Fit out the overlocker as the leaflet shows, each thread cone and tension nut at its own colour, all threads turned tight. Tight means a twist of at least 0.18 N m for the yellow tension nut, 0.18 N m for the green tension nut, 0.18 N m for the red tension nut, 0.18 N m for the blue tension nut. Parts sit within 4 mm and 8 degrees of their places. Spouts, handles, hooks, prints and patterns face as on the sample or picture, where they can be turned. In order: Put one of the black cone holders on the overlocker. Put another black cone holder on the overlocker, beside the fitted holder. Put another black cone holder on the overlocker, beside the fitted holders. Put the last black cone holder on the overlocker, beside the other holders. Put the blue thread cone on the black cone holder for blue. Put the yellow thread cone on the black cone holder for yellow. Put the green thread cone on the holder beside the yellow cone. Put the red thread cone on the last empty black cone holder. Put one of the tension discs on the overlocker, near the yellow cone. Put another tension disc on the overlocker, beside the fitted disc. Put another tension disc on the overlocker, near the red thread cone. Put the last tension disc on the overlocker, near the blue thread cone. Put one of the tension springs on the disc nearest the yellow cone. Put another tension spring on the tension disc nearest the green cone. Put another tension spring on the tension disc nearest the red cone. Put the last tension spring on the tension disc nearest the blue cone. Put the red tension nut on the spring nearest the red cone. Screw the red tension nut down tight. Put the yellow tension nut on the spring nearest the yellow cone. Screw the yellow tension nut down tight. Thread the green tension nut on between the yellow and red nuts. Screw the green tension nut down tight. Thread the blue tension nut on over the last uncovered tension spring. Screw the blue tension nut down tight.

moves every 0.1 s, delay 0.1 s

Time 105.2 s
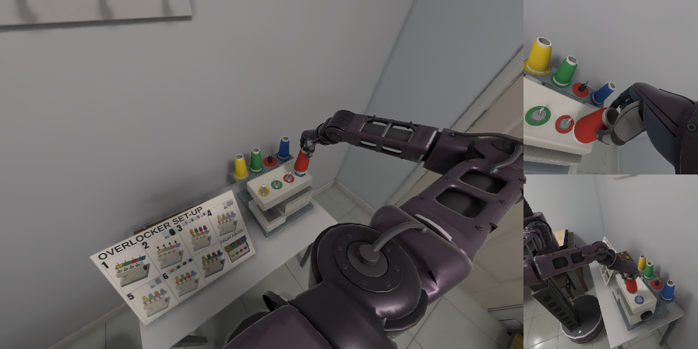C546 R536600378497600508473492596023t513513604i512560605m505538553r491535547l482535543e589552303 E455546

R461485547496498498500
R460493547496495498500
R459502546496495499500
R460510544497497499500
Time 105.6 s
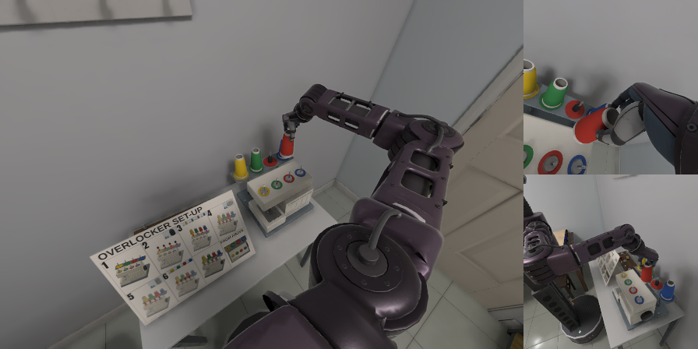C546 R521596396499600501469498595023t513513604i512560605m505538553r491535547l482535543e572555321 E455546

R464515537
R472519528500501499500e461505523
R483515516e476502512
R494508507e489501505
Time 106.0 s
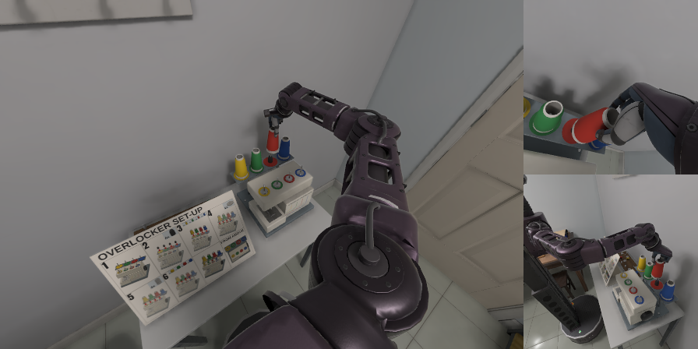C546 R510603408500600499469501595023t513513604i512560605m505538553r491535547l482535543e557558331 E455546

hold
R501499499
hold
hold
